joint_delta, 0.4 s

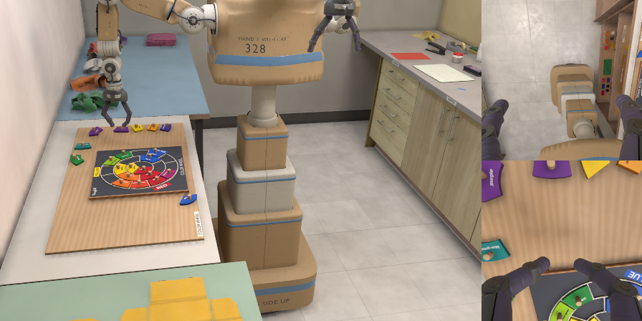R joints 11 116 -106 117 4 -2 2, -19 -576 104, 0 0 -100, 17 99 0, 28, tips 0 -22 146, 0 22 146. L joints 157 -8 -146 75 -37 79 -92, 396 109 507, 0 0 -100, 0 -100 0, 126, tips 0 75 146, 0 -74 147. Torso joints 555. Base. Camera 1719 -435 897, -85 17 -49, 18 98 3

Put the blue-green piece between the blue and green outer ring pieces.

R505491500468495523537501t500500500i500500500 L502501502502499500501500 B500500500
